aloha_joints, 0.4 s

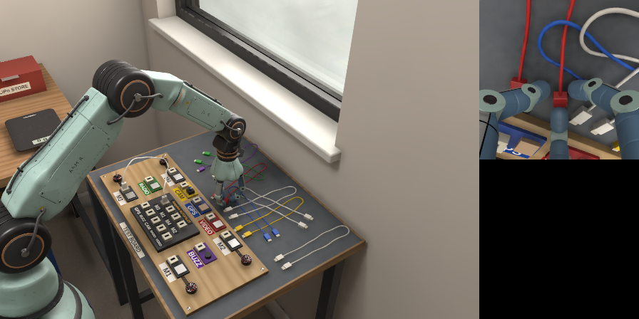R joints 13 38 86 0 51 97, 509 -128 17, -8 -1 -100, -34 -94 4, 21, tips 0 -18 147, 16 9 147, -17 10 146. Torso joints 228. Base. Camera -279 -744 934, 64 46 -61, 58 -81 0
[0.221, 0.662, 1.495, 0.007, 0.898, 1.695, 0.15, 0.000, -0.018, 0.147, 0.016, 0.009, 0.147, -0.017, 0.010, 0.146, 0.228, 0.000, 0.000, 0.000]

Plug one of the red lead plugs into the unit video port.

[0.224, 0.653, 1.515, 0.012, 0.879, 1.680, 0.15, 0.000, -0.019, 0.147, 0.016, 0.009, 0.147, -0.016, 0.010, 0.148, 0.227, 0.000, 0.000, 0.000]
